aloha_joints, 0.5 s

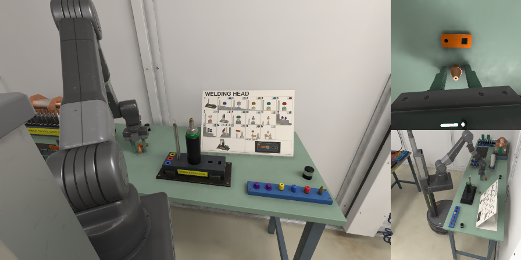R joints -6 55 91 0 34 10, 551 -14 13, 0 0 -100, -7 -100 0, 38. Torso joints 495. Base. Camera -247 -154 504, 87 -16 -46, -22 -97 -6
[-0.105, 0.961, 1.581, 0.000, 0.598, 0.172, 0.35, 0.495, 0.000, 0.000, 0.000]

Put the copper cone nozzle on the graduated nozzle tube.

[-0.103, 0.959, 1.584, 0.000, 0.597, 0.170, 0.11, 0.495, 0.000, 0.000, 0.000]
